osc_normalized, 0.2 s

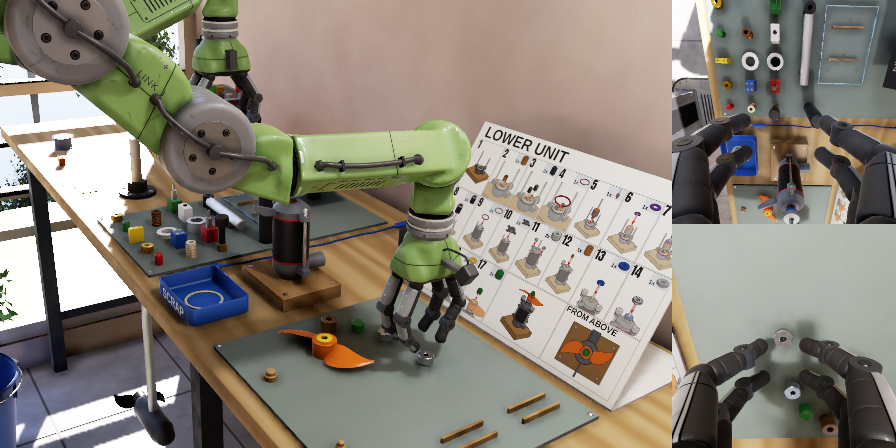R 611 -250 42, 0 0 -100, -100 0 0, 30, tips 18 -23 147, 18 23 147, -18 23 146, -18 -23 147. L 549 239 224, 0 0 -100, 100 0 0, 65, tips 19 41 146, 18 -41 147, -18 -41 147, -18 41 147. Base. Camera 20 -906 555, 52 77 -38, 84 -55 4

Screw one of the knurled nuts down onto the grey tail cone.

[0.004, 0.001, -0.051, 0.000, 0.000, 0.000, 0.52, 0.000, 0.000, 0.000, 0.000, 0.000, 0.000, 0.000, 0.000, 0.000, 0.000, 0.000, 0.000, 0.000, 0.000, 0.000, 0.000, 0.000, 0.000, -0.04, 0.000, 0.000, 0.000, 0.000, 0.000, 0.000, 0.000, 0.000, 0.000, 0.000, 0.000, 0.000, 0.000, 0.000, 0.000]
